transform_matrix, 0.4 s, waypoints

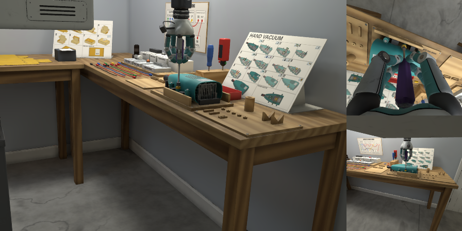R 597 269 1017, 3 3 -100, 53 85 4, 19, tips 0 -19 145, 18 -6 146, 10 14 145, -10 13 144, -16 -5 145. Base. Camera -69 -916 1179, 46 84 -27, 88 -47 4
matrix: -0.847 0.531 0.032 0.597 0.532 0.846 0.032 0.269 -0.010 0.044 -0.999 1.017; gripper: 0.019; thumb: 0.000 -0.019 0.145; index: 0.018 -0.006 0.146; middle: 0.010 0.014 0.145; ring: -0.010 0.013 0.144; little: -0.016 -0.005 0.145
base: 0.000 0.000 0.000

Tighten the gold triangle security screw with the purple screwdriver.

matrix: -0.234 0.971 0.052 0.597 0.972 0.234 -0.003 0.267 -0.015 0.050 -0.999 1.017; gripper: 0.004; thumb: 0.001 0.001 0.133; index: -0.012 -0.005 0.125; middle: 0.001 -0.002 0.135; ring: -0.001 0.000 0.136; little: 0.004 -0.002 0.133
